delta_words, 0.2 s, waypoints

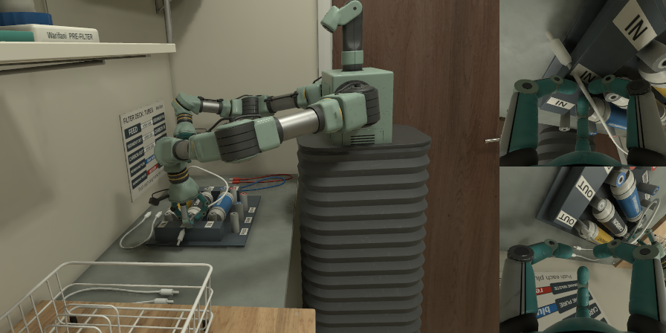R -259 389 1529, 6 84 -54, 0 -55 -84, 33, tips 0 -24 133, 21 12 133, -21 12 132. L -203 492 1177, 13 98 17, -85 2 52, 20, tips 0 18 132, 16 -9 132, -16 -9 133. Base. Camera 552, -2 27 96, 100 6 0

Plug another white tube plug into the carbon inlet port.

R right 0t500499500i500500500m500500500 L right 0 close 8t500496500i496502500m505502500 B500500500
